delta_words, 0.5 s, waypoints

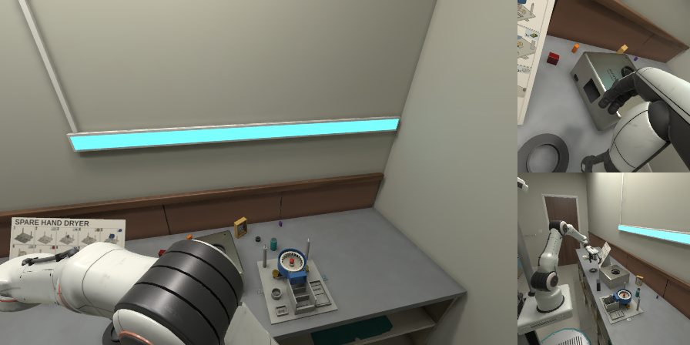R -373 625 395, 4 100 2, 54 -4 84, 92, tips 21 10 177, 34 123 178, 9 123 178, -14 57 93, -30 56 85. Base. Camera 776, 0 47 89, 100 0 0

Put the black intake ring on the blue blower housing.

R left 62 down 76 near 19 tipaway 0 open 1t500501500i500500500m500500500r500500500l500500500 B500500500
